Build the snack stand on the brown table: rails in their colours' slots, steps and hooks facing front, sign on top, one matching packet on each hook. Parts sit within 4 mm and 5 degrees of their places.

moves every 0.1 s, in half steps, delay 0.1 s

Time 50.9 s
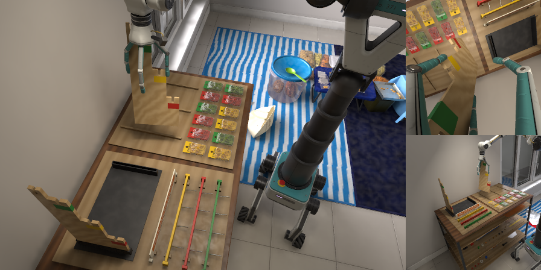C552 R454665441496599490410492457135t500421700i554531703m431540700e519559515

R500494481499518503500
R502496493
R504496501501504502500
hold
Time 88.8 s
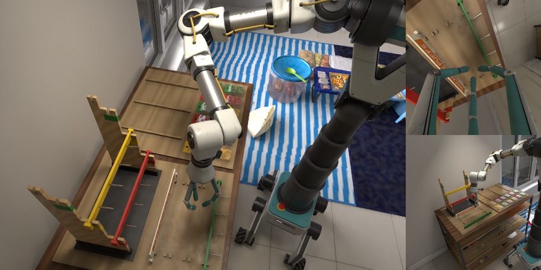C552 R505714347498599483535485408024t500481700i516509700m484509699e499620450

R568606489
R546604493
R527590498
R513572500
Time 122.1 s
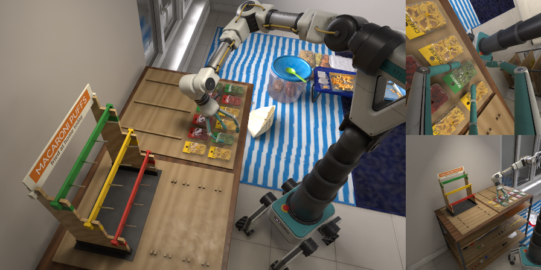C552 R535739442556582487521471407074t500457700i538522700m462522700e553642513

R498536494t500505500i496497500m505497500
R499538496t500505500i496497500
R499528498t500506500i495498500m505497500
Ri495498500m504498500
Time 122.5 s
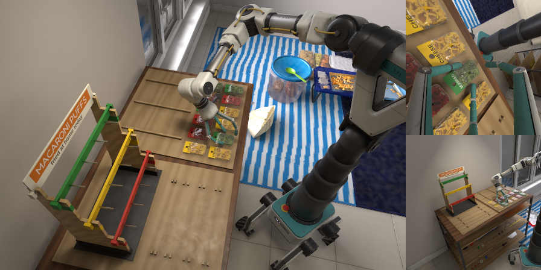C552 R534743441557581487521471407066t500461700i535520700m466519700e553646511

Rt500503499i496498499m504497499
Rm503496499
Rm502495499
hold
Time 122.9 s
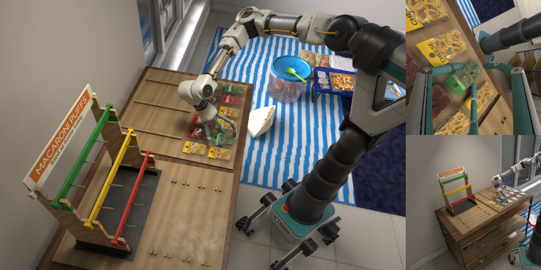C552 R534745441556582487521471407059t500463699i529517699m469519699e553648510

hold
R504482499
R504462499
R501424497501500502500
R496392493
R483372480502500508500
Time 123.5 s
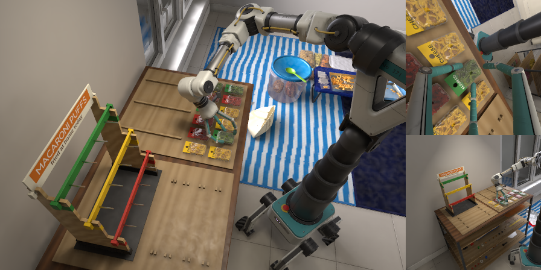C552 R534739441556582487521471407059t500463699i529517699m469518699e553645511

R469368464504500511500
R448378443505500522500
R432394427505500528500e468506466
R422406416507500534500
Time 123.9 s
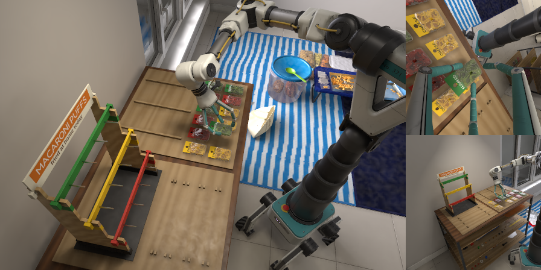C552 R528720436550586489523475406059t500463699i530517699m469518699e551638513

R419410413508498539500
R419412411510500543500
R421414410509498548500
R424416413510500549500
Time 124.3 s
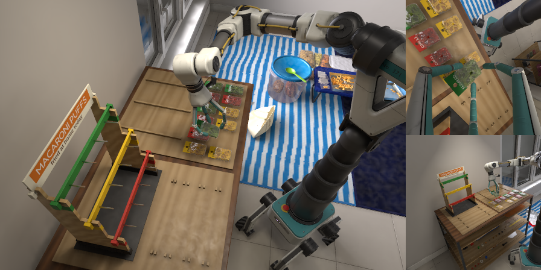C552 R514707423531595493528484405059t500463699i530517699m469518699e545642504

R429420416510500551500e452502429
R432424419510500551500e452480436
R436428424510500551500e454466441
R439432427510498551500e459464444
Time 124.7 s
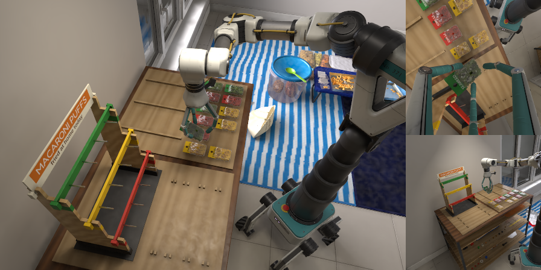C552 R500695410504600499531497405059t500463699i530517699m469518699e537644492

R444436430510498551500e463472443
R447440433511498553500e467476443
R450444436511500553500e470474445
R451446438511500553500e473482443
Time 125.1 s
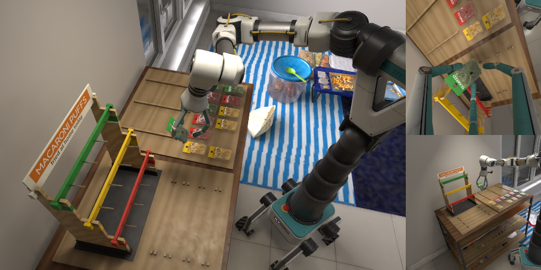C552 R489686399477597505531512405059t500463699i530517699m469518699e530639482

R453448439510500551500e477490442
R454450441510498551500e481500441
R454452443510498551500e483504442
R449456447510498551500e486502450
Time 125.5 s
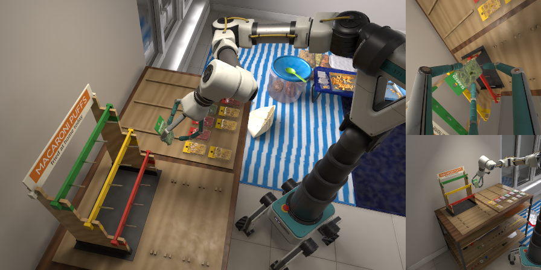C552 R479677390451587510526525407059t500463699i530517699m469518699e526637472

R441462454510500551500
R424472468508500544500
R412486482507500534500
R406496497503502522500
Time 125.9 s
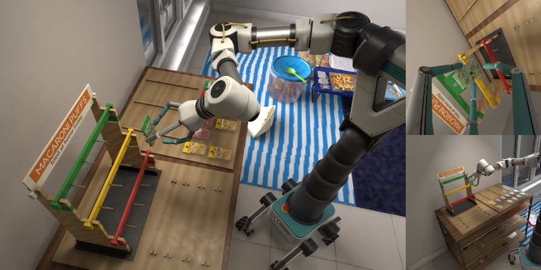C552 R467671384431571514518535408059t500463699i530517699m469518699e524637463

R409504506502502514500
R423506510
R440506511500500506500
R463504508
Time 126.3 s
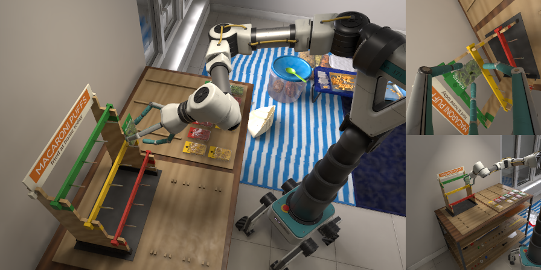C552 R453671384426566515514538409059t500463699i530517699m469518699e523638461

hold
hold
hold
hold
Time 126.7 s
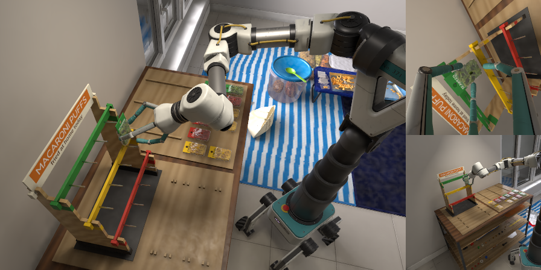C552 R449672385425565515514538408059t500463699i530517699m469518699e524638462

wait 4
R502496499
hold
hold
R496498499501502502500
R489502499501502504500
R481504500
R473506502503500503500
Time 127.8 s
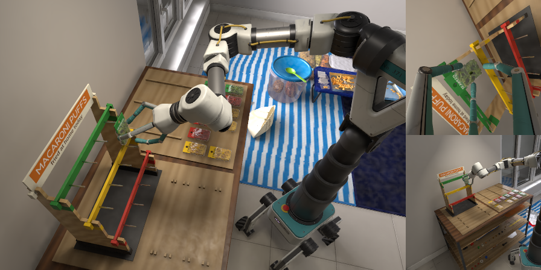C552 R448672385425564516513538408059t500463699i530517699m469518699e523638462

R470506505
R468506506
R470506505
R476506504
